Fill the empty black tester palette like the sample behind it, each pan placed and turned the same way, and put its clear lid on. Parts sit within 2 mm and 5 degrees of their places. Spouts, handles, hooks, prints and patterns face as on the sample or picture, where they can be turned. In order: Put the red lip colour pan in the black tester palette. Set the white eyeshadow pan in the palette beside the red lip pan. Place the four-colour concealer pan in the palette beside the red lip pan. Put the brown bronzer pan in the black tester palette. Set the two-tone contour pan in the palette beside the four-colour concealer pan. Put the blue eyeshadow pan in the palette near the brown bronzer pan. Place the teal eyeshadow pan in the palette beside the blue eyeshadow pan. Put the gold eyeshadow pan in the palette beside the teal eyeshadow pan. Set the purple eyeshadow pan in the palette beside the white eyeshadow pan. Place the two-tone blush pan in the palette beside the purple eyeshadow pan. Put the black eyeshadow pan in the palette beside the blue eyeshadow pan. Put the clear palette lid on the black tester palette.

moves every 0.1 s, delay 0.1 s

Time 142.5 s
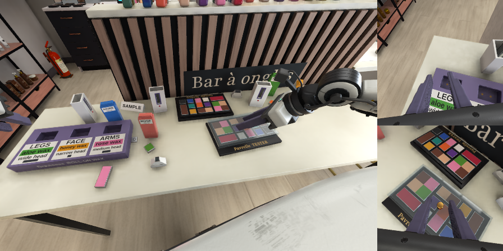C548 R550596343459583538568500573040e635536268 L370580324467579551584500554035e370527218

R500470500
R500462499
R500458497
R500459492
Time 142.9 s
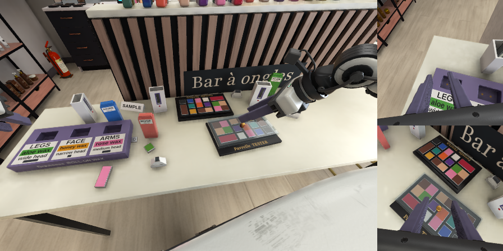C548 R550583342459583538568500573063e635536268 L370580324467579551584500554035e370527218

R501463487
R502477477e501506493 Le500500501
R502494470
R502503474500500500500
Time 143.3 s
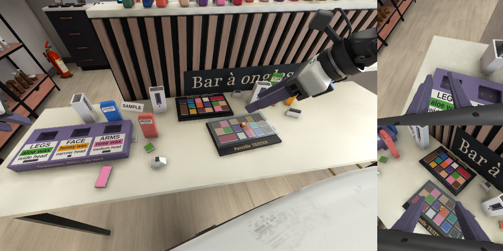C548 R551568336459583538568500573070e635537268 L370580324467579551584500554035e371527218

R501506483
R500504492
R500502497
hold
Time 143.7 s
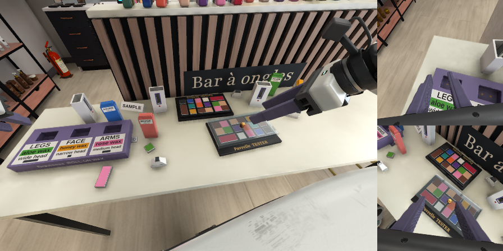C548 R551569328459583539568500573070e636539261 L370580324467579552584500554035e370527218

hold
hold
hold
hold
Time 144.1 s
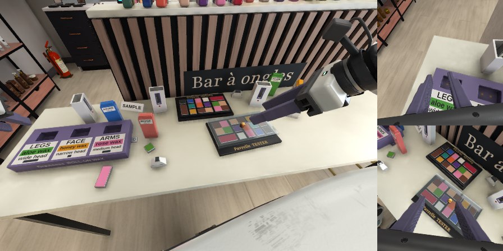C548 R551569328459583538568500573070e636539261 L370580324467579551584500554035e370527218

hold
hold
hold
hold
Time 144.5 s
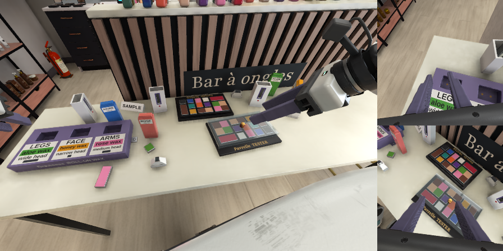C548 R551569328459583538568500573070e636539261 L370580324467579551584500554035e370527218

done
